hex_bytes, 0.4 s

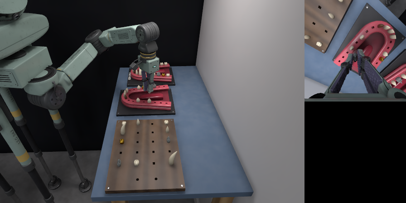R -19 484 762, 1 100 0, -58 1 81, 12. Camera 584, -1 59 80, 100 1 0

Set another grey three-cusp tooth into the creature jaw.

604B9E869801809C65FFF
